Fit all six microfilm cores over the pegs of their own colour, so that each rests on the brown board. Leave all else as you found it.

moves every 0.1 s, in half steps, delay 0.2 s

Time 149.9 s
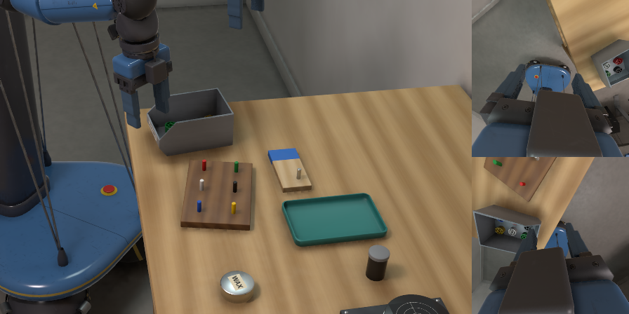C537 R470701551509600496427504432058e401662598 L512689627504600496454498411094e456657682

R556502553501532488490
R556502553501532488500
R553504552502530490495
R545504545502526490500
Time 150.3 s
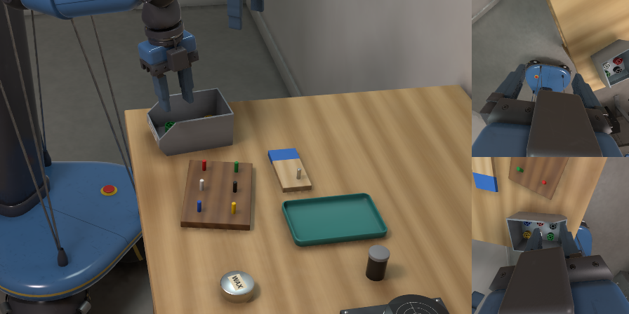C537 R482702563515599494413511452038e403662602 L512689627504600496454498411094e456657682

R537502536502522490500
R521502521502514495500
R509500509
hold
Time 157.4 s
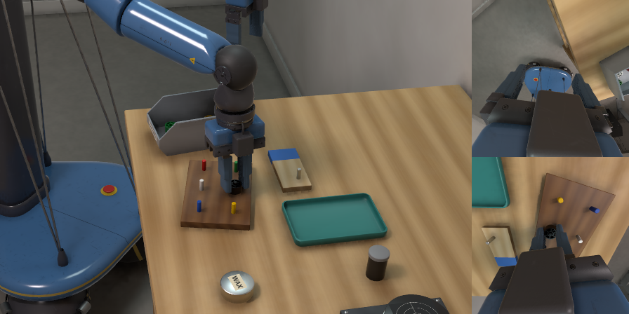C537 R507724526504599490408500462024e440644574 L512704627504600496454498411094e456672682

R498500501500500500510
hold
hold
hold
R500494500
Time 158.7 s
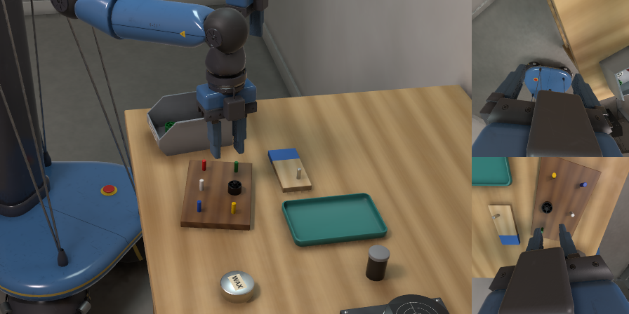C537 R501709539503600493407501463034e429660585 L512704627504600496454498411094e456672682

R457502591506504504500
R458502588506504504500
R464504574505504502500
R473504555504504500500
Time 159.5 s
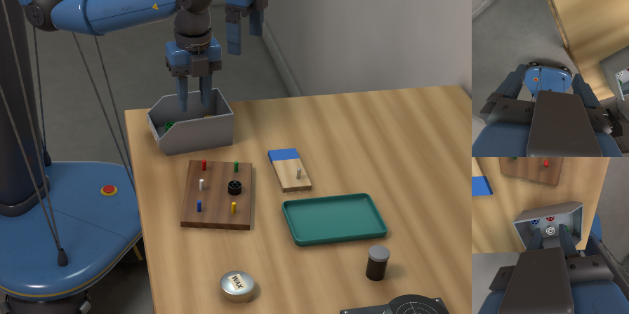C537 R487708569501600499405501468034e415672599 L512704627504600496454498411094e456672682

R501524497
R500548496
R500566496501500502500
R502572495
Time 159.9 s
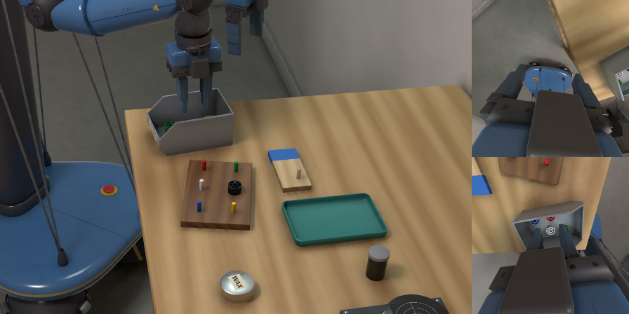C537 R487711568501600499405501468034e415672599 L512704627504600496454498411094e456672682

R503558496
R500538500
R500518500
hold
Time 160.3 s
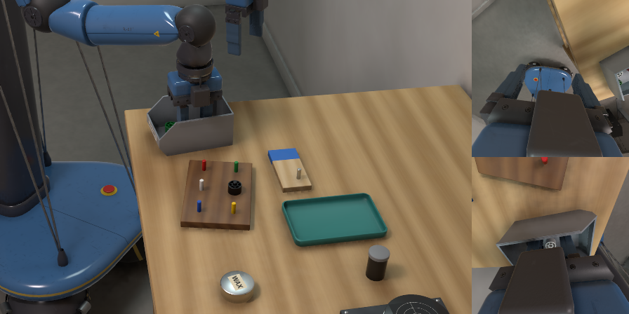C537 R487725567500600500405500468034e414673599 L512704627504600496454498411094e456672682

hold
R500498500500500500486
hold
hold
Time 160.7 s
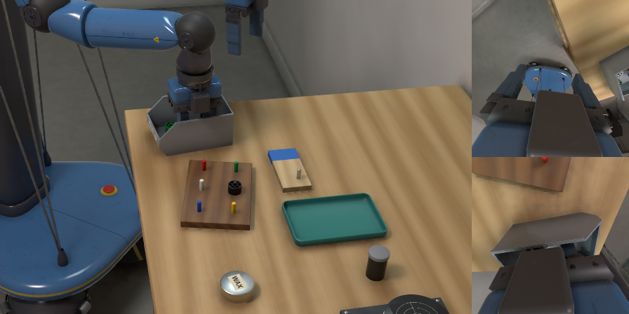C537 R487727567500600500405500468034e414673599 L512704627504600496454498411094e456672682

hold
hold
hold
R498494501500500500495
R498470501
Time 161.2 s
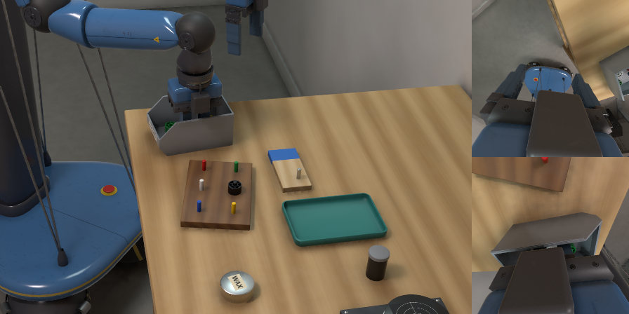C537 R487727567500600500405500468024e414673599 L512704627504600496454498411094e456672682

R498442501
R499418503
R501410497499500498500
R506430466
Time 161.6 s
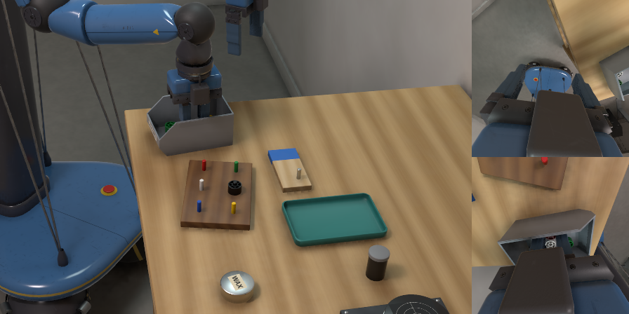C537 R487718567500600500405500468024e415672599 L512704627504600496454498411094e456672682

R514460431
R522488410
R522508406501500502500
R517516419
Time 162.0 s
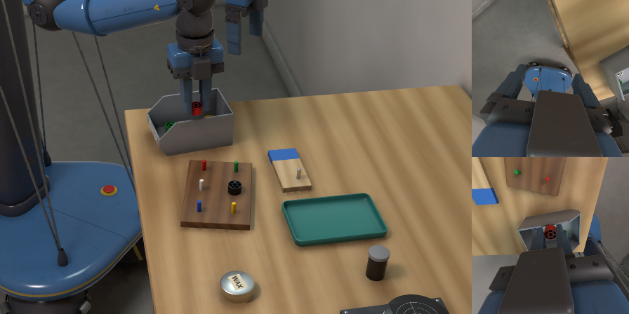C537 R489705558501600500405501468024e421667591 L512704627504600496454498411094e456672682

R510516442
R506510471
hold
hold
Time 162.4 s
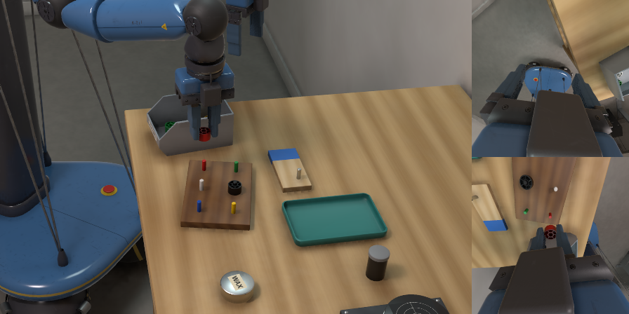C537 R492708542500600500405500468024e426662584 L512705626504600496454498411094e456672682

hold
R500518500
R500538500
R498542501
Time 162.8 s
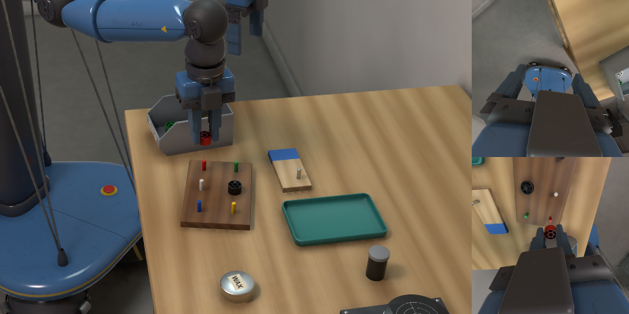C537 R493709542500600500405500468024e426662584 L512704627504600496454498411094e456672682

R498536501
R498526501
R500516500
R500514500
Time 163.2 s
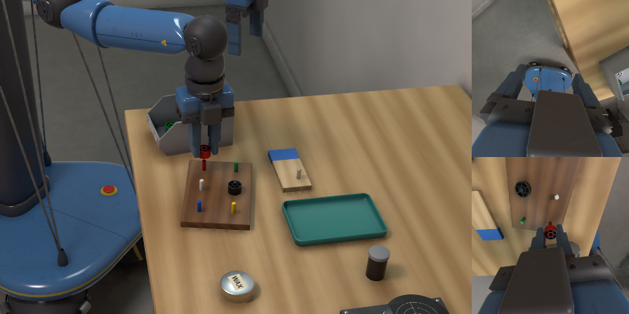C537 R492717542500600500405500468024e425663585 L512704627504600496454498411094e456672682

R500516500
R498524501
R500526500
R501516502
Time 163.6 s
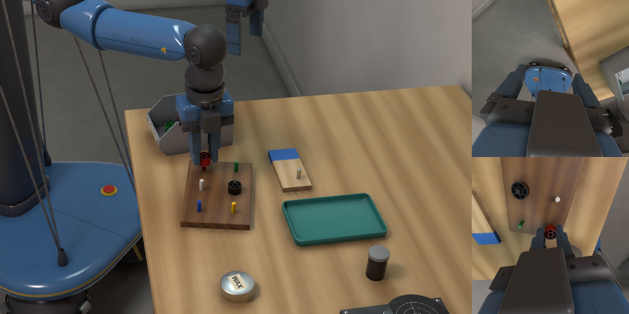C537 R492721542500600500405500468024e425663585 L512704627504600496454498411094e456672682

R501504502
hold
hold
R498500501501500502510
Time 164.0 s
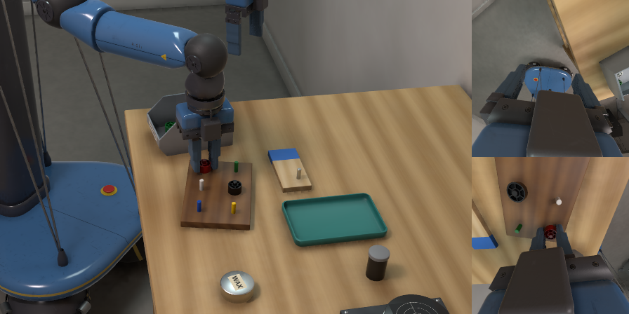C537 R493724542500600500405500468024e425663585 L512704627504600496454498411094e456672682

R498500501501500502506
R500500500500500500500
hold
R500484500
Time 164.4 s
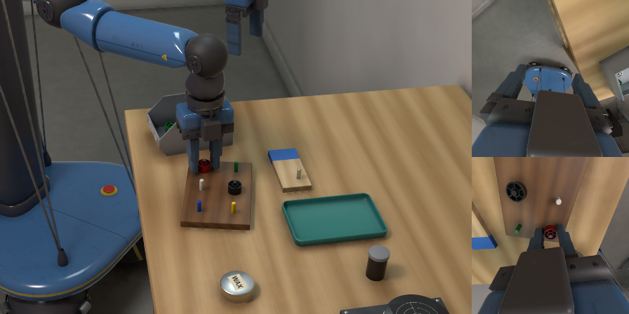C537 R492724542500600500405500468034e425663585 L512704627504600496454498411094e456672682

R499456503
R496436520
R491430546
R485442571
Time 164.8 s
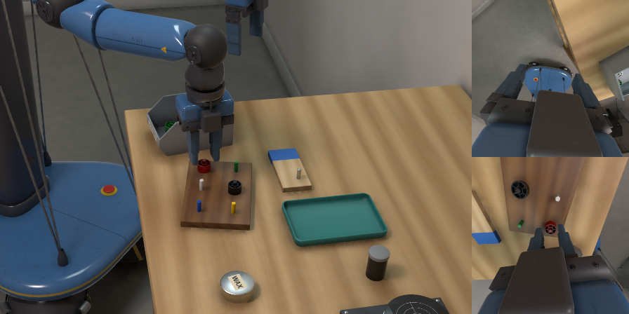C537 R492716544500600500405500468030e424664586 L512704627504600496454498411094e456672682

R483464590
R480484598500500500500
R480498600498500496500
R483502590500500496500
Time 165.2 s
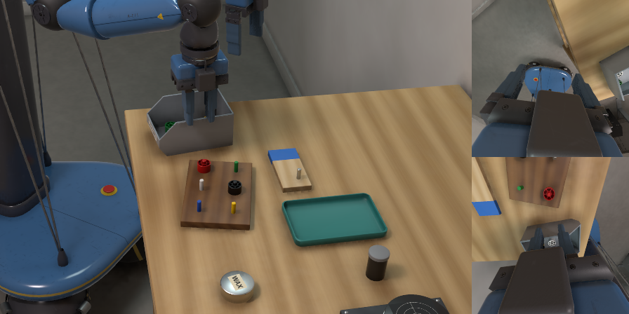C537 R489707562501600499405500468030e419670595 L512704627504600496454498411094e456672682

R485502571500500496500
R491502546
R494502520
hold
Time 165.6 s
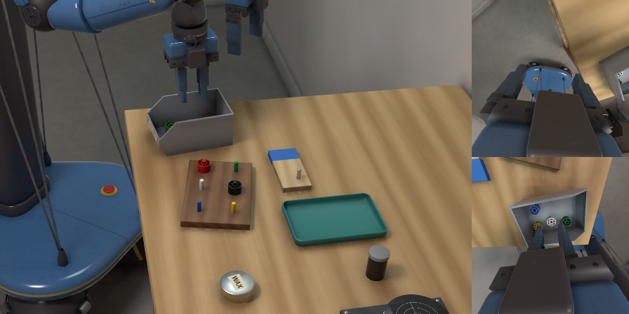C537 R485708577504600498405503468030e411674603 L512704627504600496454498411094e456672682

hold
hold
R501524502501500502500
R501548502502500504500
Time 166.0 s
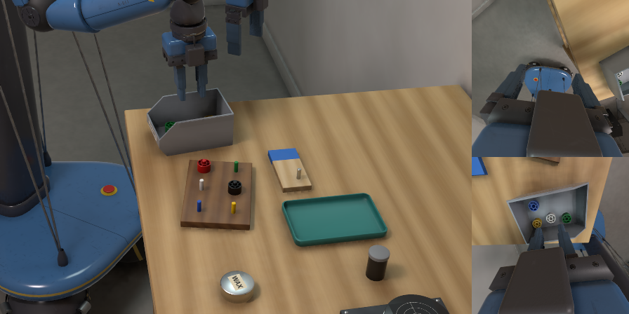C537 R485708578504600499405503468030e411674603 L512704627504600496454498411094e456672682

R500566500502500504500
R502572499502500504500
R500558500
R500538500
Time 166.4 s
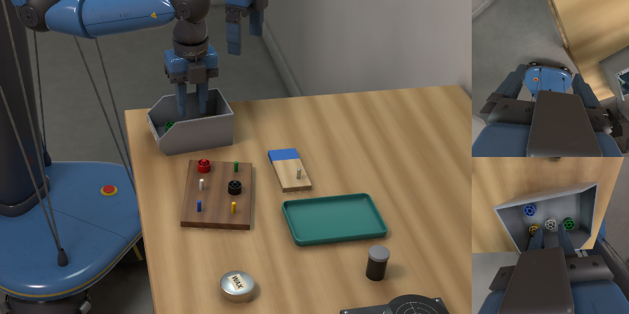C537 R485721578500600500405500468030e410675603 L512704627504600496454498411094e456672682

R500518500500500500500
hold
R500498500
R500498500500500500490
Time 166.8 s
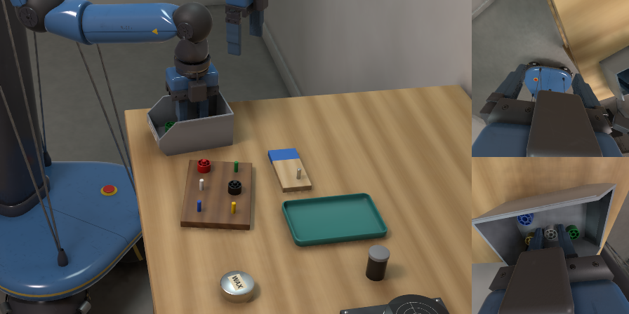C537 R485727578500600500405500468030e410675603 L512704627504600496454498411094e456672682

hold
R500500500
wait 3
R498494501500500500495
R498470501
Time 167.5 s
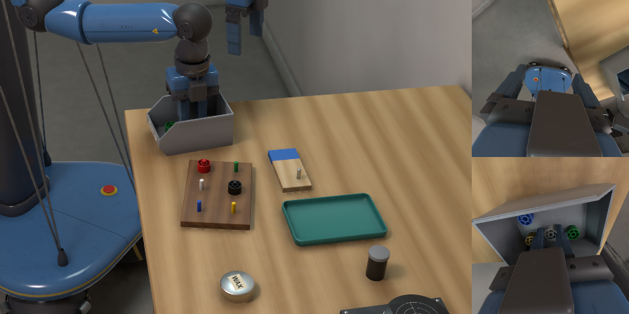C537 R485727578500600500405500468024e410675603 L512704627504600496454498411094e456672682

R500440500
R501418497498500496500
R500410491497500493500
R504430461497500493500
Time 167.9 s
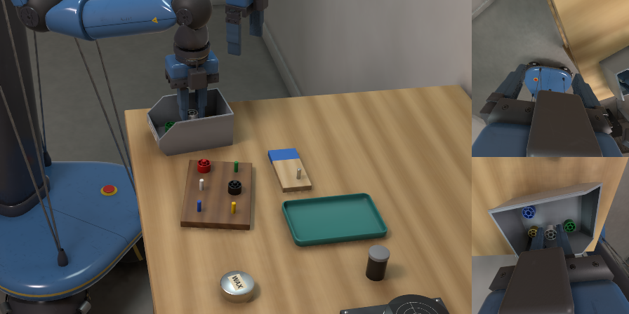C537 R485715578502600499405501468024e411674603 L512704627504600496454498411094e456672682

R510458427497500495500
R513484405502500504500
R514498398502500510500
R513504397502500508500
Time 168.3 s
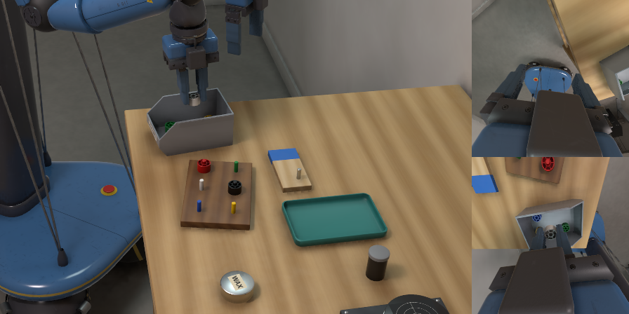C537 R487704564504600499405503468024e416671597 L512704627504600496454498411094e456672682

R512508397502500504500
R512510397
R512512399
R511512415
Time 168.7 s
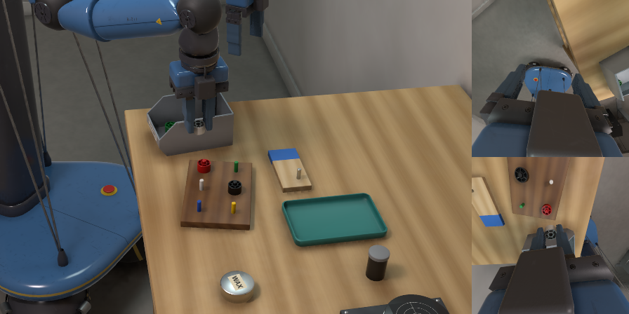C537 R490706541500600501405500468024e425663584 L512704627504600496454498411094e456672682

R509508438
R504504467
hold
hold
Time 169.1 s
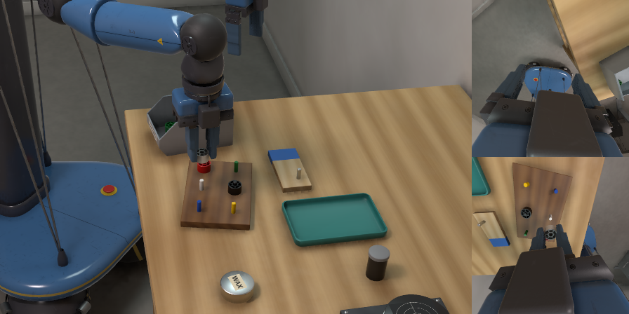C537 R492708527500600501405500468024e429656575 L512705626504600496454498411094e456672682

hold
hold
hold
R500520500
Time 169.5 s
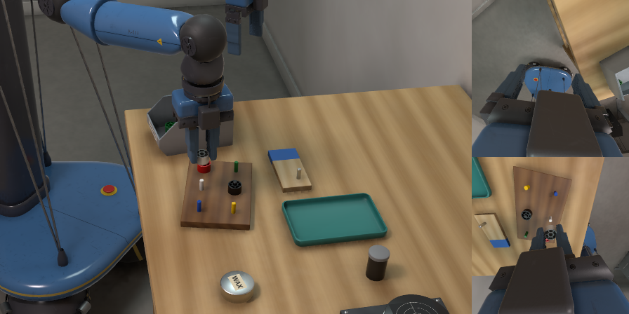C537 R492708527500600500405500468024e429656576 L512704627504600496454498411094e456672682

R500538500
R500542500
R500536500
R500526500
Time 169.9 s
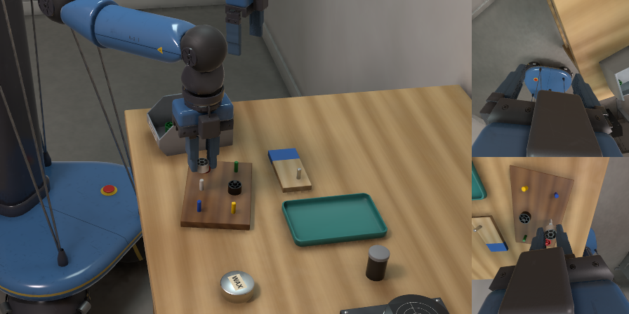C537 R492715527500600500405500468024e429656576 L512704627504600496454498411094e456672682

R500516500
R498512501
R498516501
R500524500
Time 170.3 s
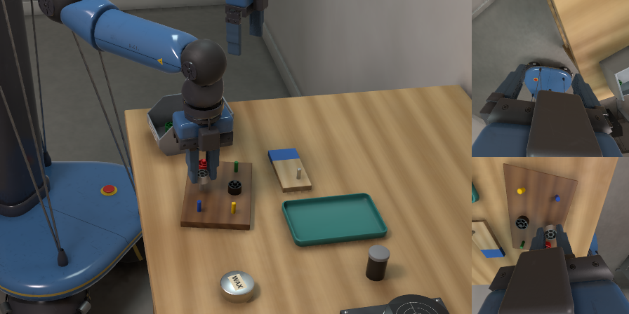C537 R492719527500600500405500468024e429656576 L512704627504600496454498411094e456672682

R500526500
R500516500
hold
hold
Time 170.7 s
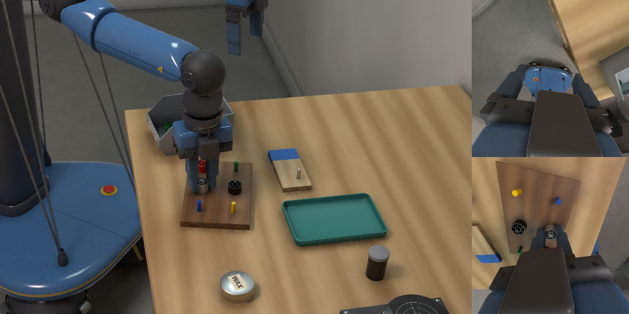C537 R492724527500600500405500468024e429655575 L512704627504600496454498411094e456672682

R500502500500500500510
hold
hold
hold
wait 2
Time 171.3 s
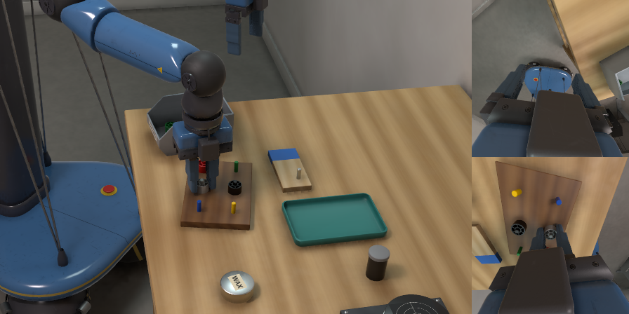C537 R492724527500600500405500468028e429655575 L512704627504600496454498411094e456672682

R498494501
R499470503
R497446508
R490434531
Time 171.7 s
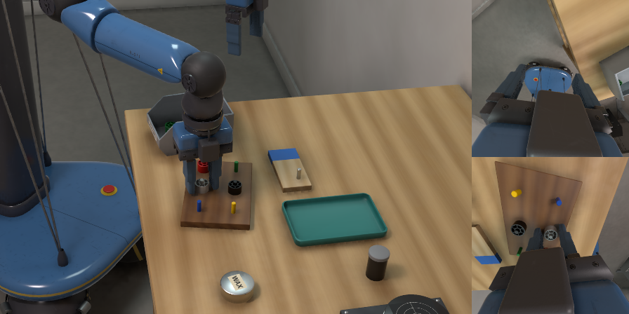C537 R492723527500600500405500468034e429656576 L512704627504600496454498411094e456672682

R480438556
R474452576
R471470589
R468486592
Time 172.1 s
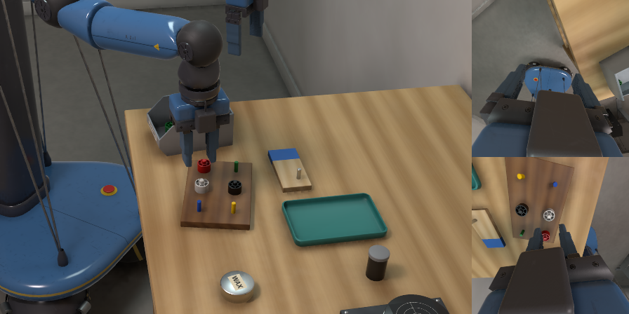C537 R489710535501600500405501468034e423663583 L512704627504600496454498411094e456672682

R467498595500500500500
R467504595498500496500
R469504590497500493500
R475502574497500493500
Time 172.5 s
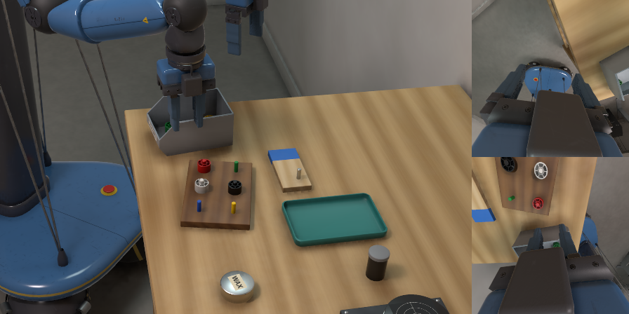C537 R482707556501600499405501468034e413672596 L512704627504600496454498411094e456672682

R482502555499500494500
R489502529
hold
R501500502
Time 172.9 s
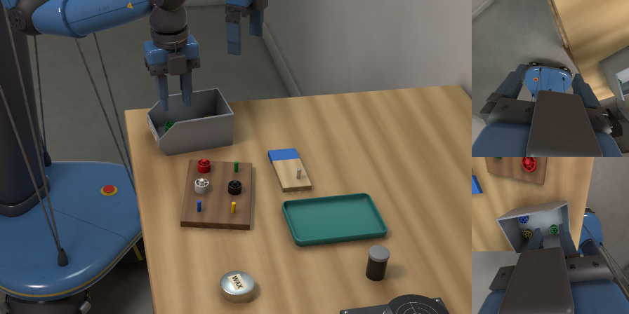C537 R477708570507600497405505468034e404677603 L512704627504600496454498411094e456672682

hold
hold
hold
hold
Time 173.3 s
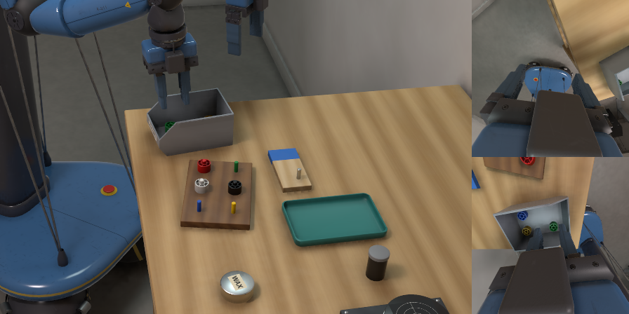C537 R477708570507600497405505468034e404676603 L512704627504600496454498411094e456672682

hold
hold
L500496500
Re496490502 L500488500e500490500
Re495482503 L500480500e500480500
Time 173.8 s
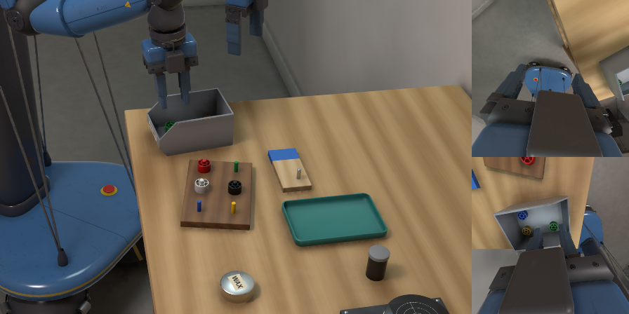C537 R477708570507600497405505468034e405676603 L512704627504600496454498411094e456672682

Re493478503 L500478500e498476501
Re495482503 L498482501e498480501
L498488501e498488501
L500496500
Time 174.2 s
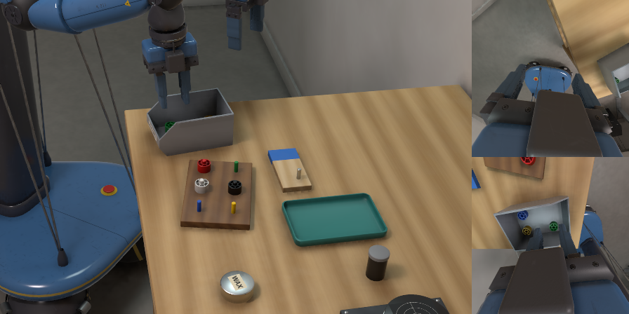C537 R477708570506600497405505468034e403672603 L512700627504600496454498411094e456667682

hold
hold
hold
R492512521503500507500
